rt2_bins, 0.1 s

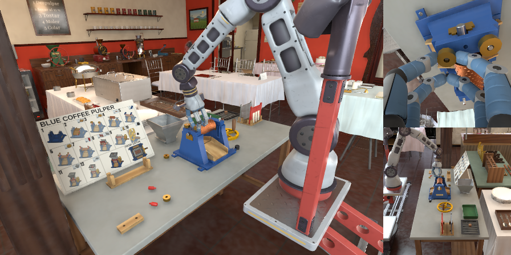R 746 37 182, -7 -24 -97, 96 -27 0, 21, tips 18 -19 147, 18 18 146, -18 6 143, -18 -8 143. Base. Camera 107 699 550, 67 -64 -38, -70 -71 -3

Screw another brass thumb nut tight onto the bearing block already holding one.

0 126 130 128 128 129 85 243 128 128 128 128 128 128 128 128 128 128 127 129 128 128 128
